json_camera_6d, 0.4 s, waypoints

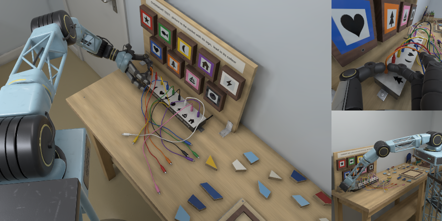R -74 -194 1506, 91 39 10, -28 79 -55, 3, tips 0 -15 159, 30 94 176, 0 11 162, -30 95 176. Base. Camera 1156, 0 -60 -80
{"arm": {"position": [-0.074, -0.194, 1.506], "rotation": [0.296, -0.478, -0.827, -0.278, 0.786, -0.553], "gripper": 0.003, "thumb": [0.000, -0.015, 0.159], "index": [0.030, 0.094, 0.176], "middle": [0.000, 0.011, 0.162], "ring": [-0.030, 0.095, 0.176]}, "base": [0.000, 0.000, 0.000]}

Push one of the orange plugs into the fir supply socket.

{"arm": {"position": [-0.074, -0.192, 1.508], "rotation": [0.299, -0.474, -0.828, -0.279, 0.787, -0.551], "gripper": 0.001, "thumb": [0.000, 0.005, 0.144], "index": [0.030, 0.094, 0.176], "middle": [0.000, -0.022, 0.136], "ring": [-0.030, 0.094, 0.176]}, "base": [0.000, 0.000, 0.000]}
